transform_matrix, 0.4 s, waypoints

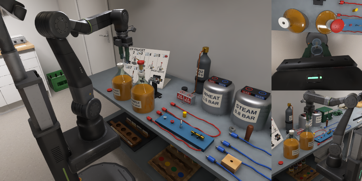R 365 53 363, 0 -1 -100, 19 -98 1, 35. Base. Camera -176 -815 714, 49 72 -49, 80 -60 -7
matrix: 0.981 0.192 0.000 0.365 0.192 -0.981 -0.010 0.053 -0.001 0.010 -1.000 0.363; gripper: 0.035
base: 0.000 0.000 0.000

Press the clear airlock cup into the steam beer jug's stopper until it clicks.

matrix: 0.975 0.220 -0.003 0.417 0.220 -0.975 0.000 0.212 -0.003 -0.001 -1.000 0.366; gripper: 0.025
